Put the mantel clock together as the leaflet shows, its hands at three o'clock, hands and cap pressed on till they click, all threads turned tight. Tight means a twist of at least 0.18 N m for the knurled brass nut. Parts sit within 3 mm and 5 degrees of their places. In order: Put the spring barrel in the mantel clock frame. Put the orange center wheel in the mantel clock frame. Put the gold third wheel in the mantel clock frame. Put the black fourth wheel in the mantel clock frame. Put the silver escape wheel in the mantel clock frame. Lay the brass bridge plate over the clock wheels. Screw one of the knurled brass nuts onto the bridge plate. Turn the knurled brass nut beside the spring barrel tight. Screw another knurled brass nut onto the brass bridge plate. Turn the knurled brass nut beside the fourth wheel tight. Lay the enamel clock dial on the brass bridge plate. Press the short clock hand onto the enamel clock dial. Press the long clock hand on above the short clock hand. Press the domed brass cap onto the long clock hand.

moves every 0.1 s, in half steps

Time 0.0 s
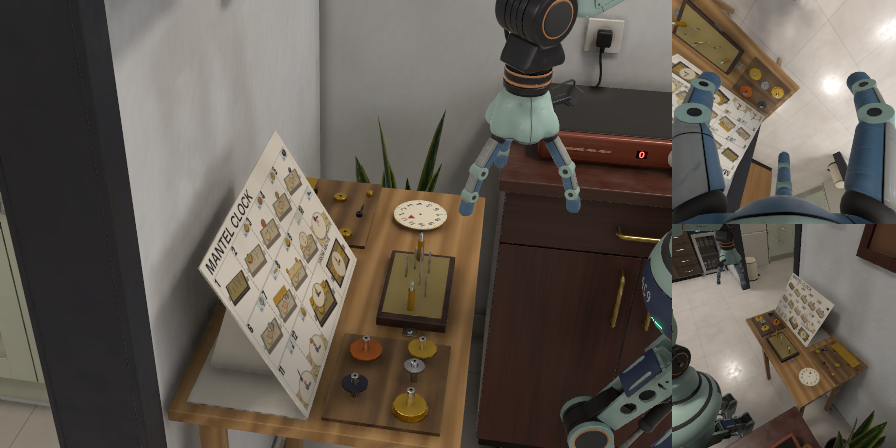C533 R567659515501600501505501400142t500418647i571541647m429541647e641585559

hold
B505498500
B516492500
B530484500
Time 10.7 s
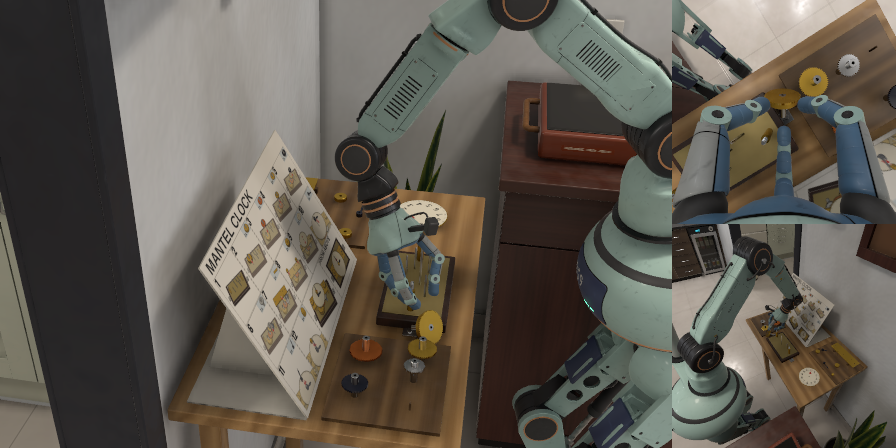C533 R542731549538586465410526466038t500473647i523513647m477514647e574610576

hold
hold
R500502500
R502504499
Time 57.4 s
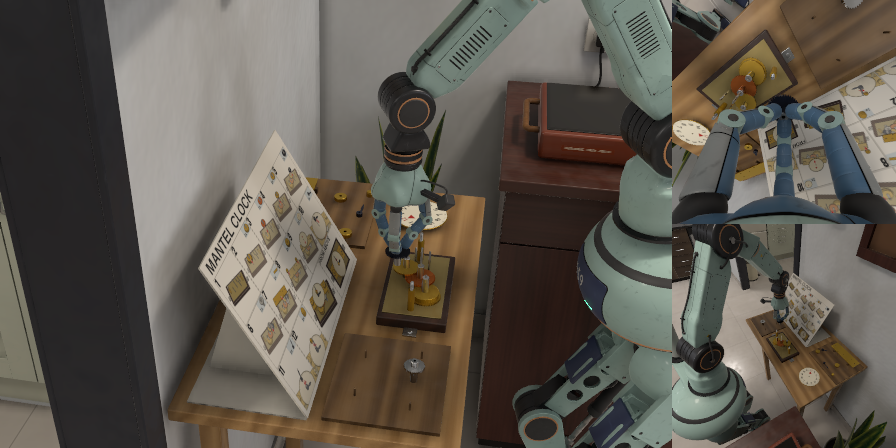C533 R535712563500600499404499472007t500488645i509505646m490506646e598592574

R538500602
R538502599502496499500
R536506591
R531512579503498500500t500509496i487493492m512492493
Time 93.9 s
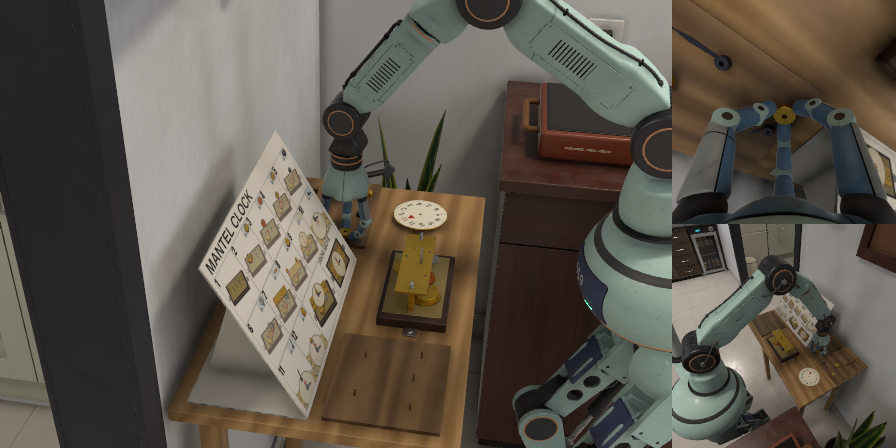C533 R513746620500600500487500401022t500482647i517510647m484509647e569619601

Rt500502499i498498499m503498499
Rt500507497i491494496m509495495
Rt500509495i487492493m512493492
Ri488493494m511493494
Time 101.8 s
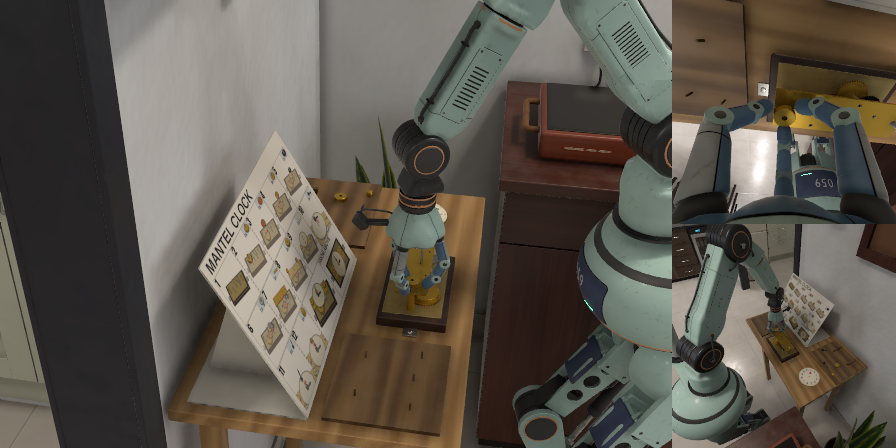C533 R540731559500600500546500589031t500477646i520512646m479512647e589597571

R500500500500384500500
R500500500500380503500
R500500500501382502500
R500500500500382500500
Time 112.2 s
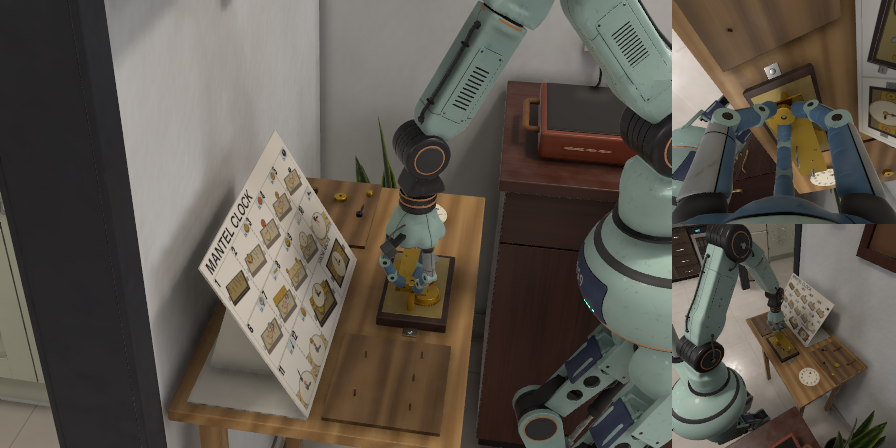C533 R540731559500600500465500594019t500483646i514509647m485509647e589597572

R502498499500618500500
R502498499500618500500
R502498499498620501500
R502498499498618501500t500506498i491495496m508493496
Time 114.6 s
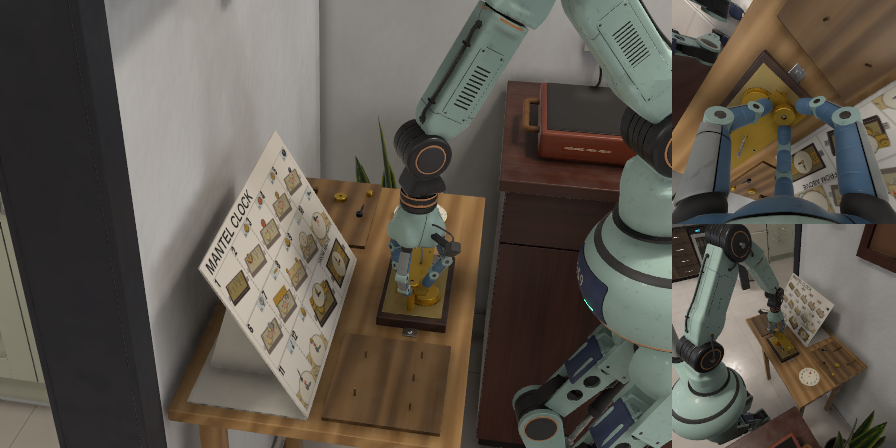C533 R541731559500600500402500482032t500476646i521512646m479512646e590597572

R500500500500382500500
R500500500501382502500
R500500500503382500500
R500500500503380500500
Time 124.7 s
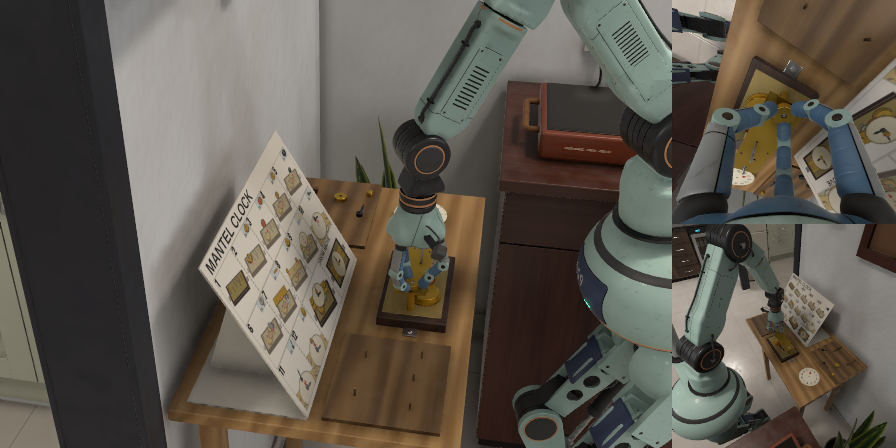C533 R540731559500600500403500523018t500483646i515509646m486508646e589597572

R500498497500548500500
R500496497500548500500
R500498497500546500500
R500498497500546500500
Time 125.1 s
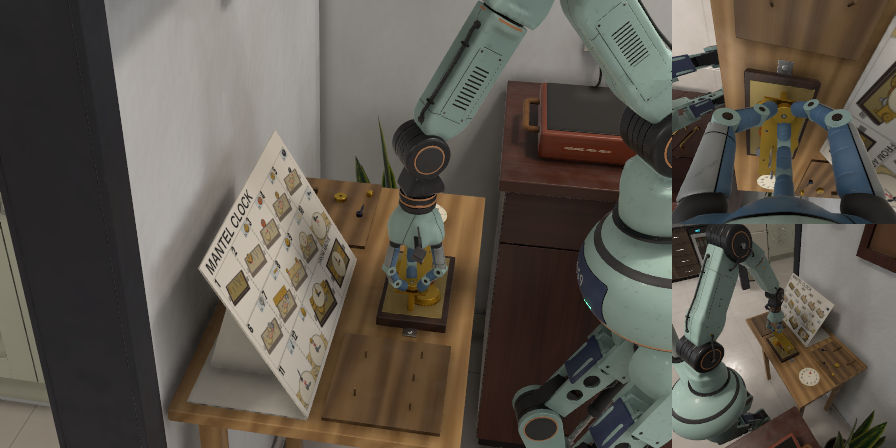C533 R540731559500600500417500556018t500483646i515509646m486508646e589597572

R502496499498548501500
R500498497498548501500
R500498497500548500500i473482480
R500496497500548500500
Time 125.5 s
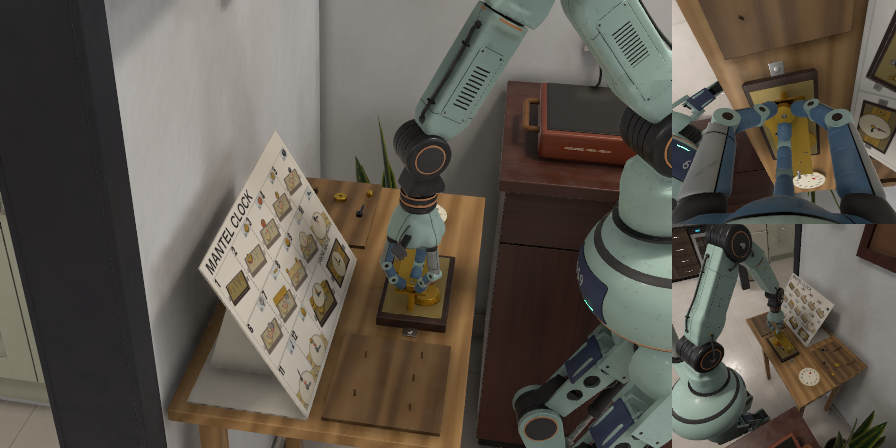C533 R541731559500600500443500582018t500483646i515509646m486509646e589597572

R500498497500548500500
R500498497500546500500
R499496498500548500500
R499496498498542501500
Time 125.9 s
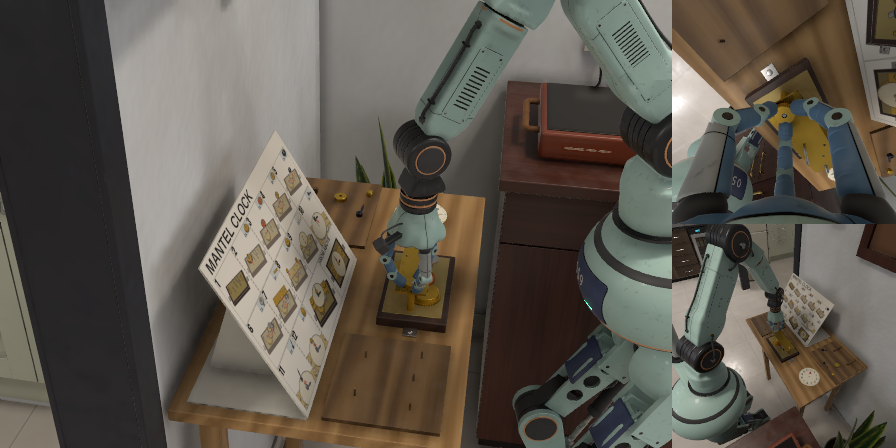C533 R541731559500600501475500597018t500483646i516507647m487510646e589597571

R499498498498528501500i471485480m525481480
R499498498500518500500
R500500500500492500500
Ri470486480m524480480
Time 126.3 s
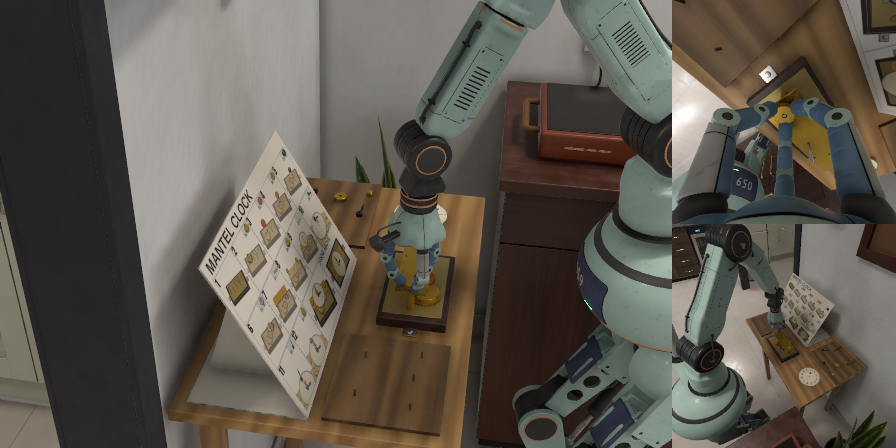C533 R541731559500600500479500598018t500483646i516508647m487509646e589597572

hold
hold
hold
R500500500500508500500
R500500500500516500500
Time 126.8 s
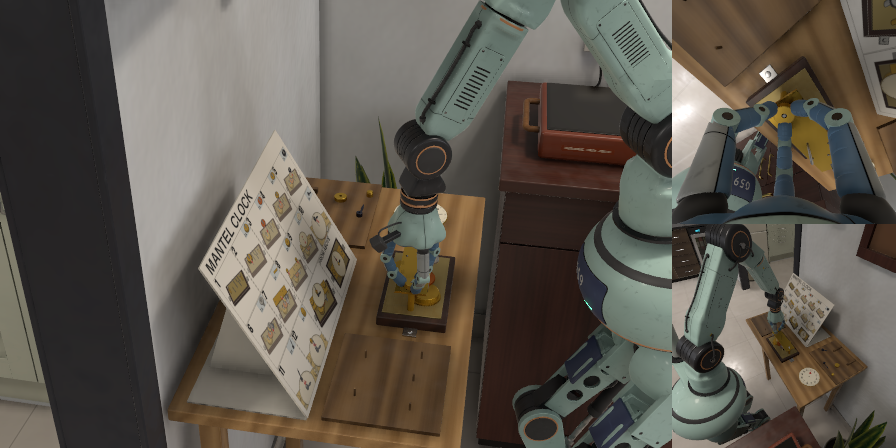C533 R541731559500600500480500598018t500483646i516508647m487509646e590597572

R500498500500520500500
R500498500500520500500
R500500500500518500500i470487480
R500500500500518500500
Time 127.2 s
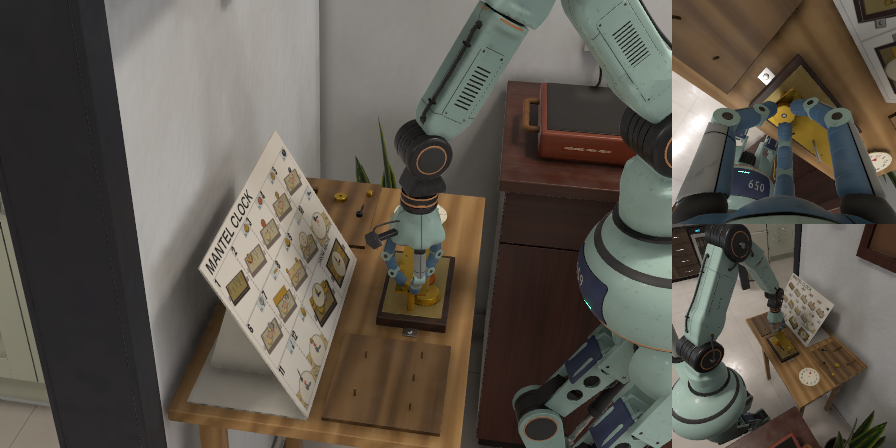C533 R541731559499600500494500600018t500483646i516508647m487509646e590597572

R500498500500514500500
R500498500500510500500i469487480m524480481
R500500500500508500500
R500500500500508500500
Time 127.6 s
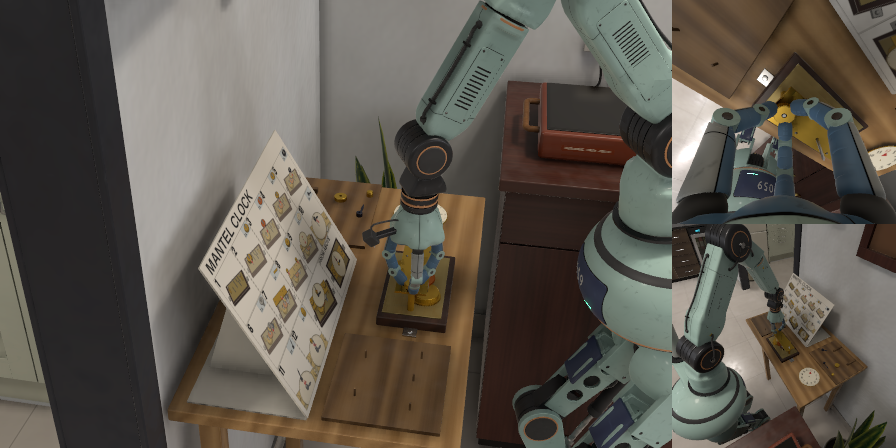C533 R541731559499600500502500600018t500483646i516508647m487509646e590597572

R500500500500508500500
R500500500500498500500t501522488i468488479m523479481
hold
hold
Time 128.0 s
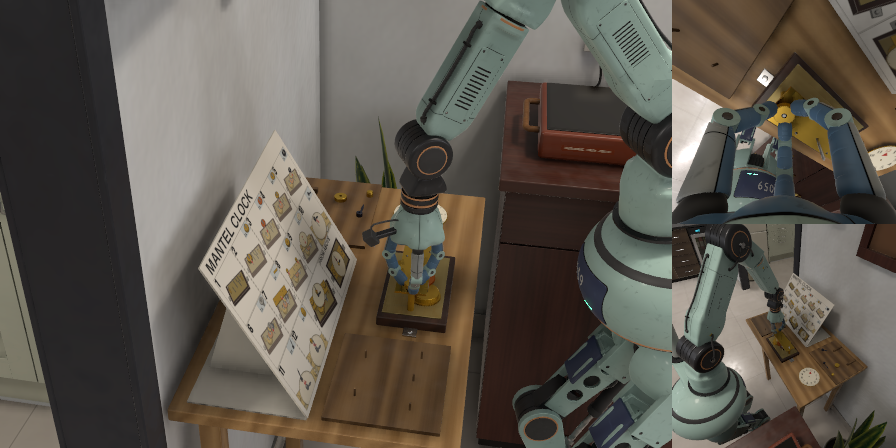C533 R541731559499600500501500600018t500483646i516509647m487509646e590597572

hold
hold
R499500498500508500500t501522488i475480480
R499500498500516500500
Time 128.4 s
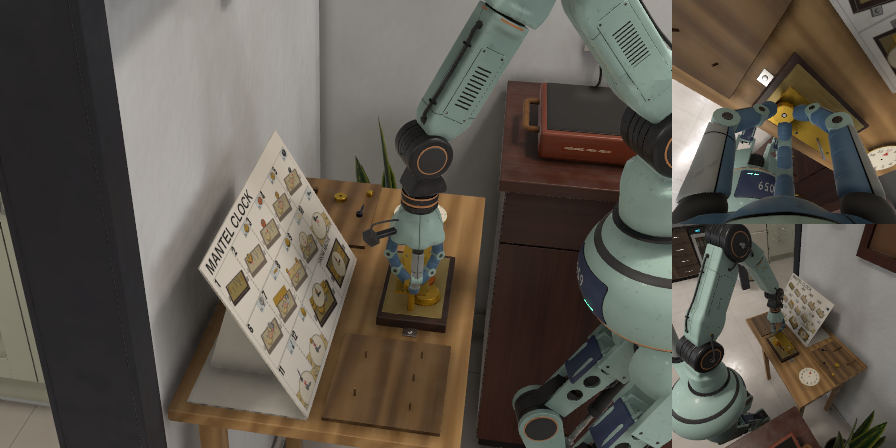C533 R541731559499600500503500600018t500483646i512513646m487509646e590597572

R500500500500518500500
R499500498500516500500i475479480m522479481
R499500498500510500500
R499500498500506500500
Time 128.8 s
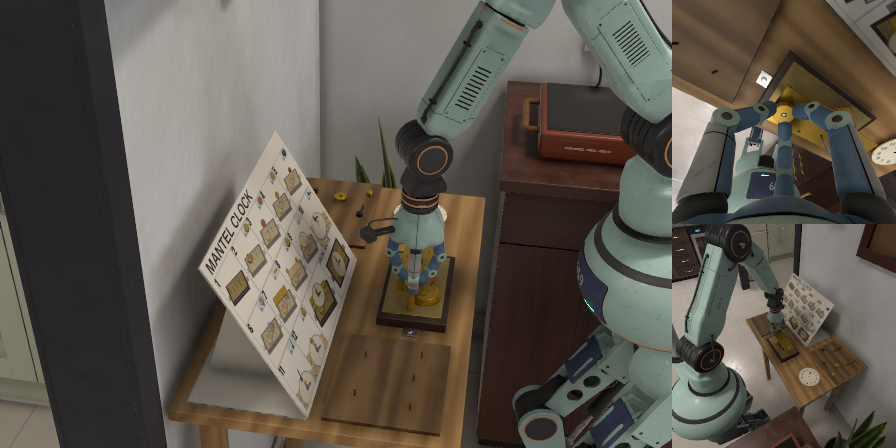C533 R541731559499600500513500599018t500482646i513512646m488508645e590597572

hold
Rt501523487i475479480m521480482
Rt501518491i480485486m516484487
Rt500506497i493494496m506494496
R497498497t500499500i501501500m499500500
Rt500497500i502502500m497501500
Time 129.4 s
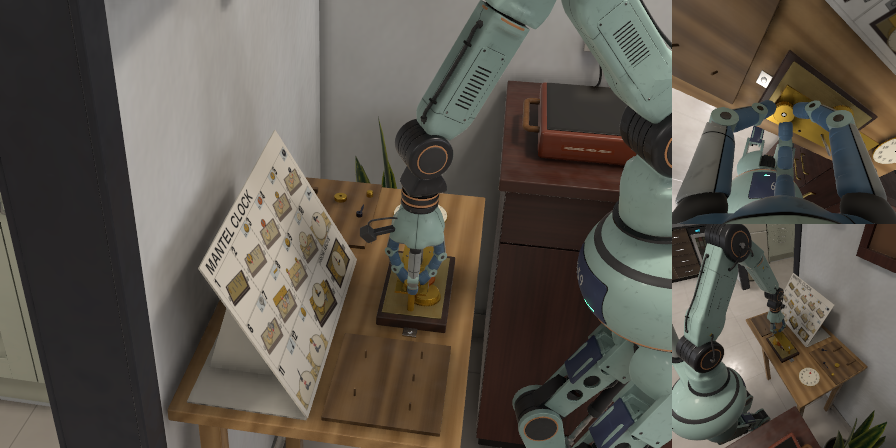C533 R541731559499600500514500599022t500480647i515513647m487510646e590597572

R499496498t500495500i503502500m496501500
R500484500t500493500i507502500m492502500
R500470503500498500500t500496500i507500500m492503500
R495454515500490500500i505499500m494502501
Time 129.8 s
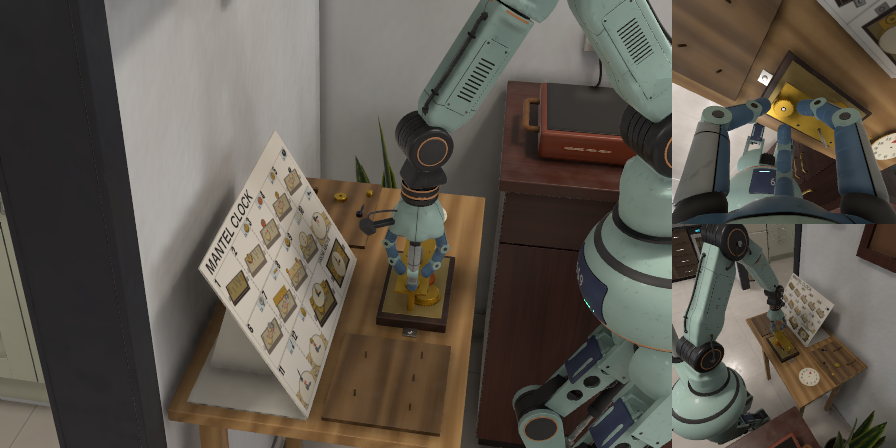C533 R541726560499600500512500599035t500474647i521514647m479513646e592595572

R491446532500480500500i502499500m498501501
R480466562500462500500
R474494589502446499500
R468508601502438499500
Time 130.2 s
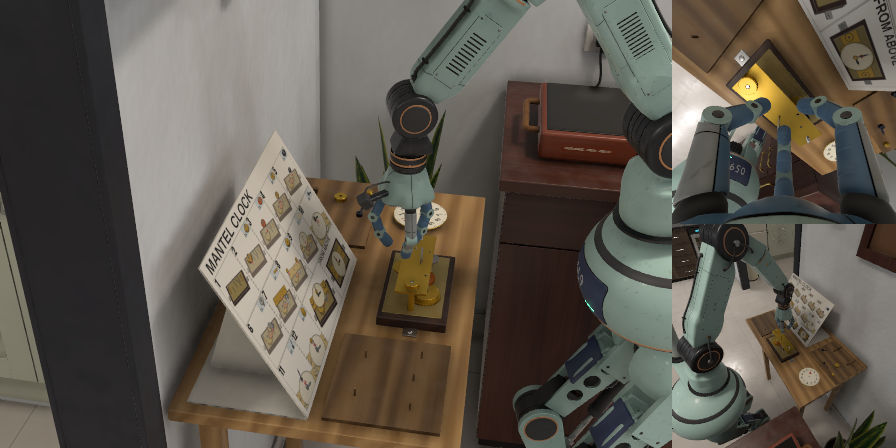C533 R536721575500600500481500598036t500474647i522513647m478513647e595593578

R467508600503436500500
R468508601503436500500
R470508603503436500500
R468508601501436502500
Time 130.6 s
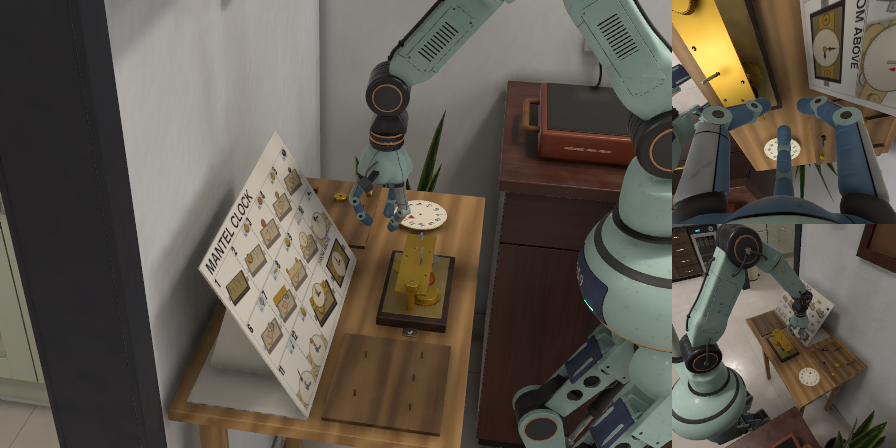C533 R529722597500600500437500578036t500474647i522513647m478513647e590596586

R470508600501436502500
R470508600503436500500
R468506601503434500500
R470508600503436500500
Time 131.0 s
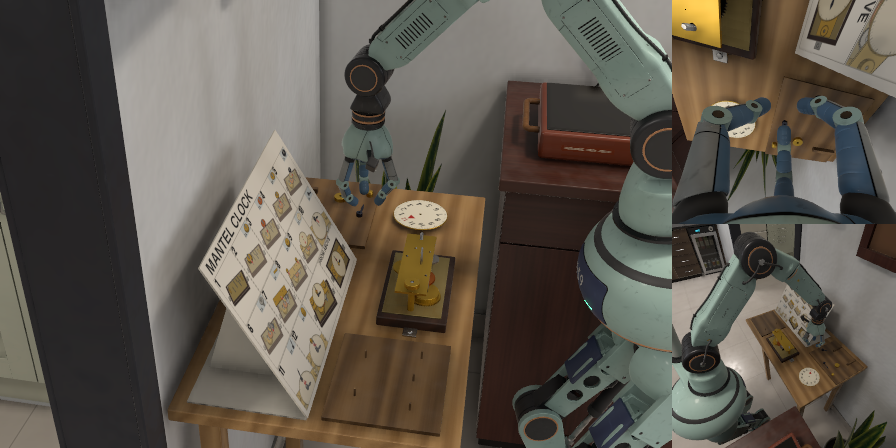C533 R522724619500600499408500540036t500474647i522513647m478513647e584602596

R470508600503436500500
R470508600503436500500
R468508601501436502500
R470516597501434502500
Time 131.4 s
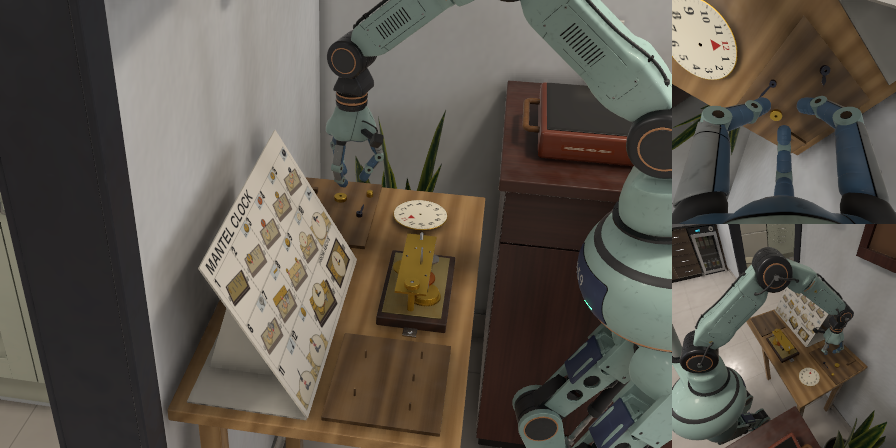C533 R515726640500600499400500493036t500474647i522513647m478513647e578610607

R474524589503434500500
R481540564503446500500
R487552537501462502500
R494546518501476502500
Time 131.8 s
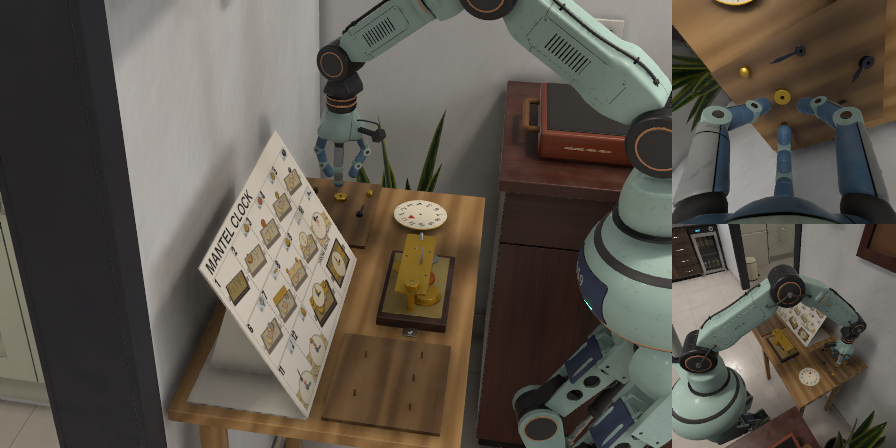C533 R512735653500600499409500458036t500474647i522513647m478513647e573621615

R498534507501488502500
R500520500501494502500
hold
hold
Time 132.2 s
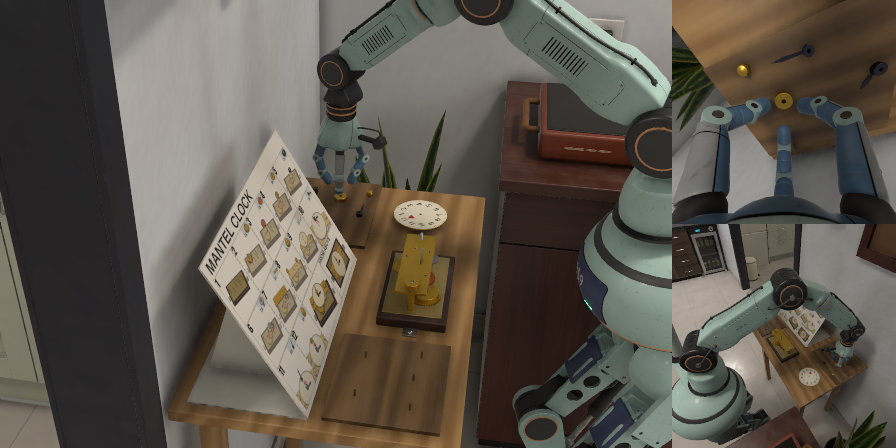C533 R511738653500600500411500454036t500474647i522513647m478513647e571624616

hold
R500510500
R502520499
R502526499
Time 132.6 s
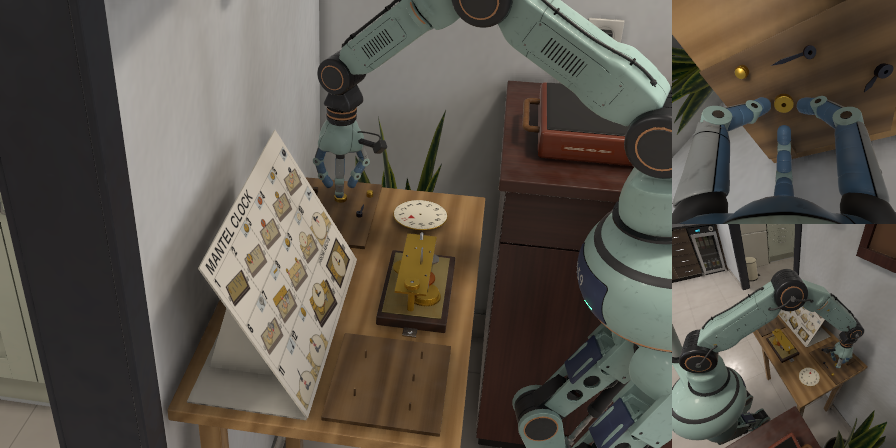C533 R512741653500600500411500454036t500474647i522513647m478513647e571625617

R502528499t500505500i496497500m505497500
R500526500
R500522500t500505500i495497500m505497500
R500512500t500505500i495497500m505497500
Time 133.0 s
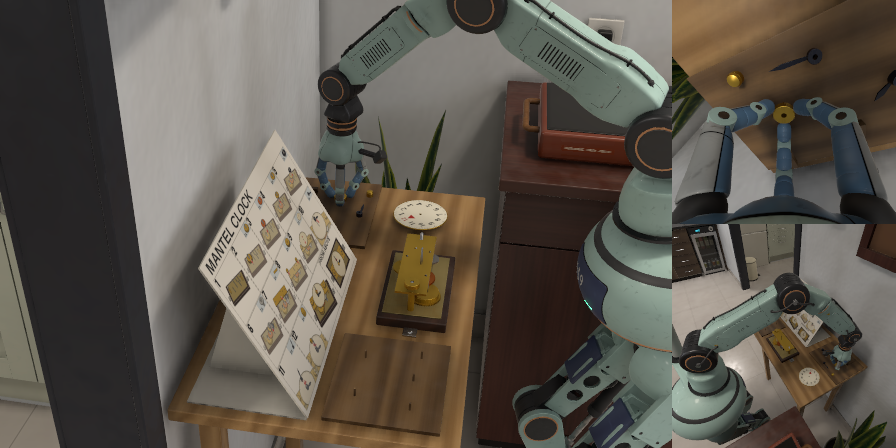C533 R512746653500600500411500454025t500479647i518510647m483510647e569628618

Rt500505500i495497500m505497500
Rt500501500i499500500m505497500
Rt500503498i495497497m505497497
Rt500508496i489493494m511493493
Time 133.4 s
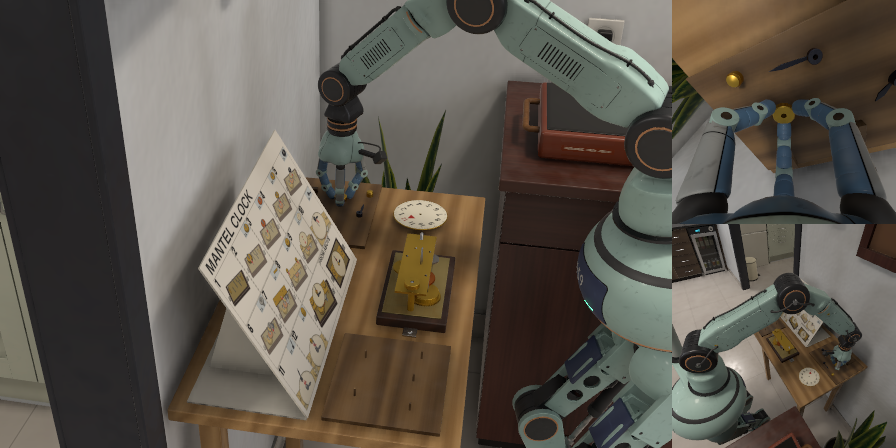C533 R512746653500600500411500454021t500480647i516510647m485509647e569628618

Rt500512494i484491491m514491491
Ri486491492m514492492
Rt500512495
R500498500i486491492
